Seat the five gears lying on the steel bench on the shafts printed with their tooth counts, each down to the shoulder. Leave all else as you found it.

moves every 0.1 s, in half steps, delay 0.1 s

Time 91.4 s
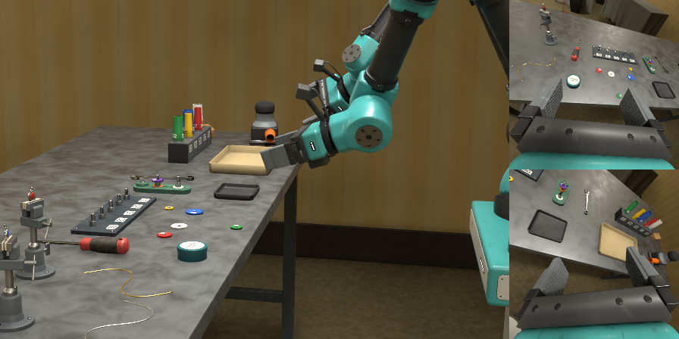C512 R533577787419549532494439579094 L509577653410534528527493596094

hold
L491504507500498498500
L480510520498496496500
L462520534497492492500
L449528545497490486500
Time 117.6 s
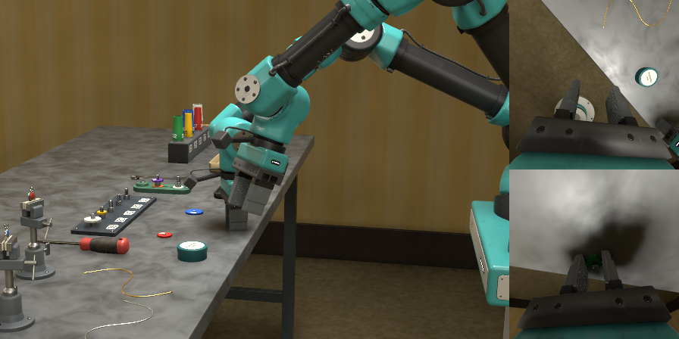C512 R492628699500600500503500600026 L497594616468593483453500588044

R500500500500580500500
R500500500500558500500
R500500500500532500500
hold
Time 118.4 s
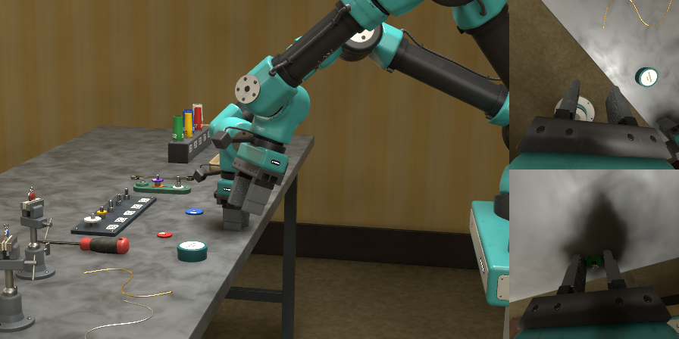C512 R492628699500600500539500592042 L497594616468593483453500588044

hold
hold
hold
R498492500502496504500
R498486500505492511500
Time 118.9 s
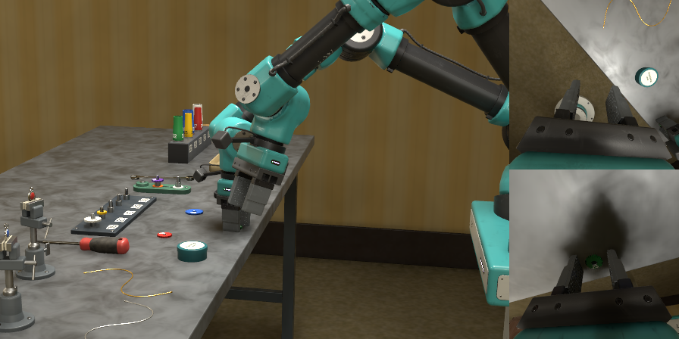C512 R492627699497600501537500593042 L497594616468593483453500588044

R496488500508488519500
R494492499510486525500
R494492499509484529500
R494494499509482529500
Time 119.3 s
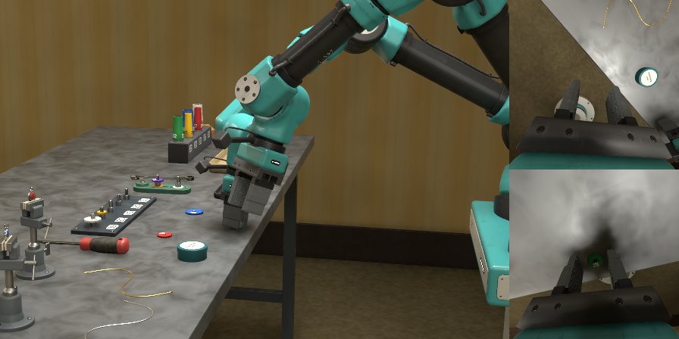C512 R491626699481598505528500596042 L497595616468593483453500588044

R494494499509482529500
R494496499507482531500
R496496500505482531500
R496496500505484531500
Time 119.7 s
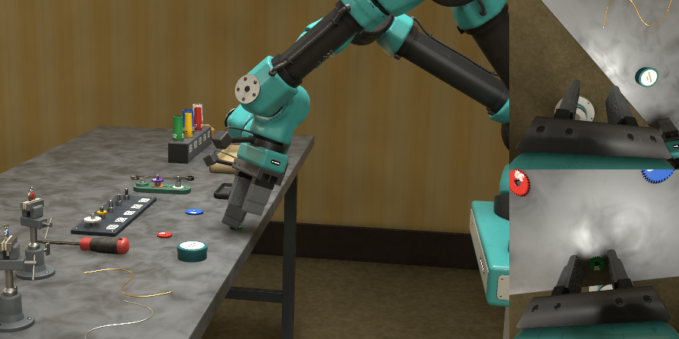C512 R489625699455589506513500599042 L497595616468593483453500588044

R496496500505484531500
R498498500503484528500
R498500500504486524500
R500500500504488524500
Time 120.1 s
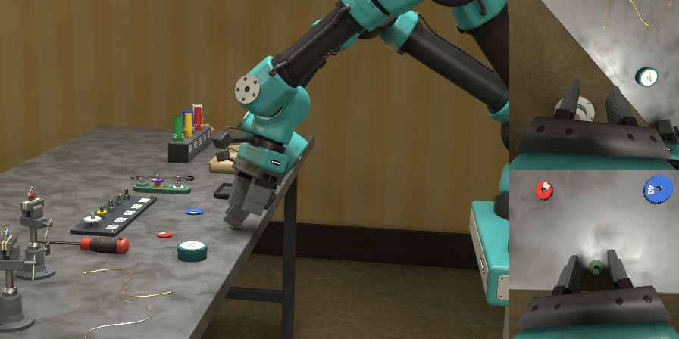C512 R489624698437578501501500600042 L497595616468593483453500588044

R500500500502488522500
R500502500500490520500
R500504498500492516500
R500506498
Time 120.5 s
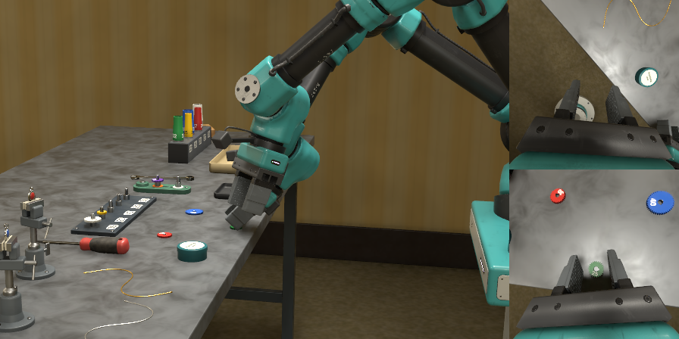C512 R489625698428569495494500600042 L497594616468593483453500588044

R500508500
R500506500500500502500
hold
hold
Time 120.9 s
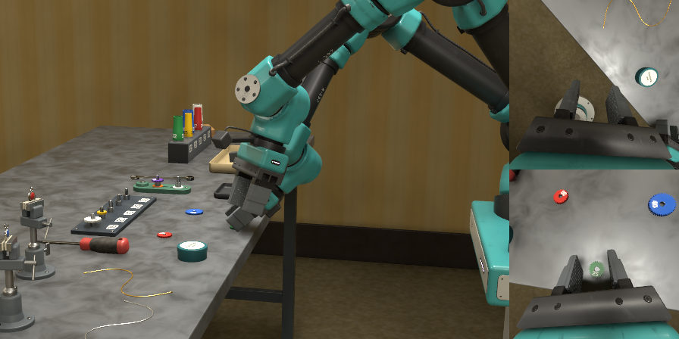C512 R489625698427568495494500600042 L497594616468593483453500588044

R500506500500500498493
R500504500
R500502500
R500500502500500500493
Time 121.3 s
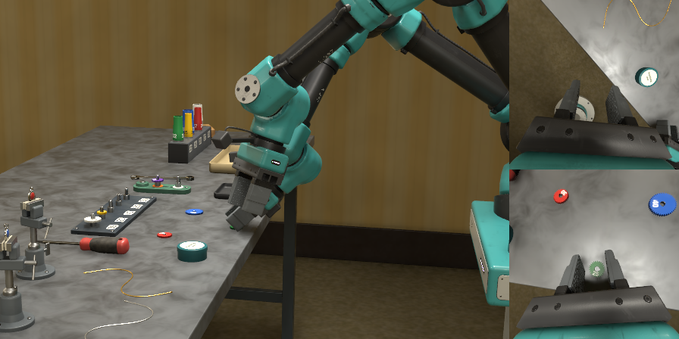C512 R489625698427569495493500600035 L497594616468593483453500588044

hold
R500500500500500500493
hold
hold
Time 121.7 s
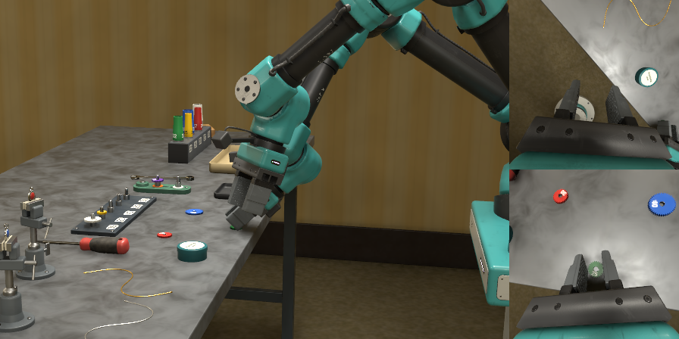C512 R489625698427569495493500600026 L497594616468593483453500588044

hold
R498492500500500500493
R498480502500502500504
R494462503
R483450510500504500500
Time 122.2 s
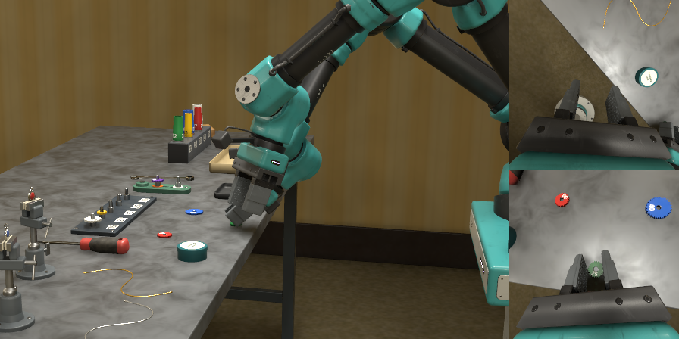C512 R488621699427568496494500600026 L497595616468593483453500588044

R455452526500506500500
R428462539500506500500
R415478548500506500500
R411492549500506500500
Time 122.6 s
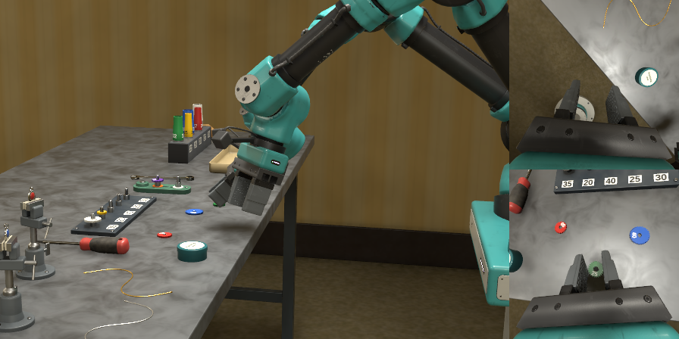C512 R475612706427569500499500600026 L497594616468593483453500588044

R409500549498506500500
R407502551498506502500
R409502551500506502500
R407500551500506502500
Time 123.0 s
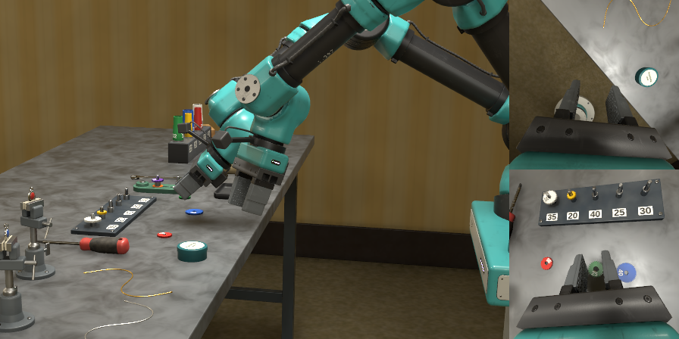C512 R455612716428569503504500600026 L497594616468593483453500588044

R407500551500506502500
R407502551500506500500
R409502551500508500500
R413502550500508502500
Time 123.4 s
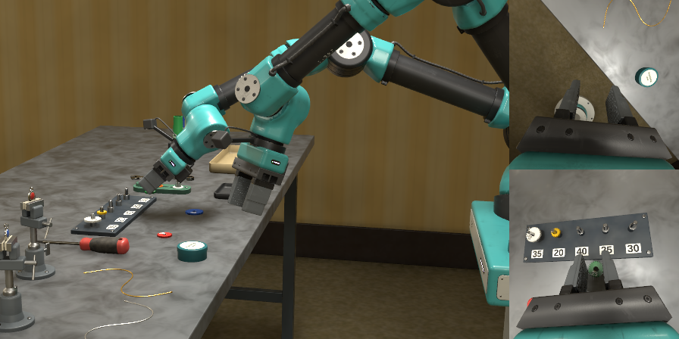C512 R432612728428569507510500599026 L497594616468593483453500588044

R423504543500506502500
R441506532500504502500
R460508520
R479508510
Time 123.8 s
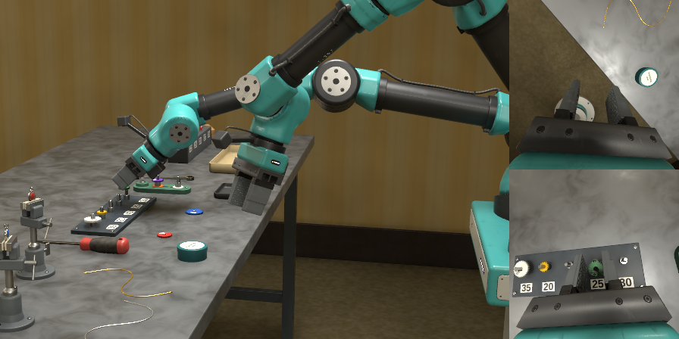C512 R421613734428569509513501599026 L497594616468593483453500588044

R491504505502502500500
hold
hold
hold
